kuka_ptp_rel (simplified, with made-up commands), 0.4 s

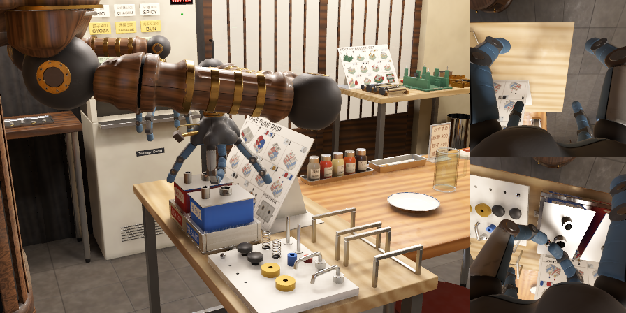R joints 20 81 -94 121 79 -93 46, 485 54 167, 3 -3 -100, 58 82 -1, 11, tips 0 -15 162, 132 0 168, 0 15 162, -132 0 169. L joints 93 87 -93 116 86 -88 -23, 498 570 194, 1 -1 -100, -70 71 -1, 176, tips 0 98 179, 97 0 179, 0 -98 179, -98 0 179. Torso joints 322. Base. Camera -25 -1191 639, 39 87 -29, 91 -42 -2

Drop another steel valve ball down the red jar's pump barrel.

R: PTP_REL {A1 -11.14, A2 -0.26, A3 2.33, A4 -12.21, A5 1.07, A6 0.65, A7 -1.40}
R: GRIP(7.3)
L: PTP_REL {A1 -0.01, A2 -0.02, A3 -0.04, A4 0.08, A5 -0.06, A6 0.02, A7 0.09}
L: GRIP(176.1)
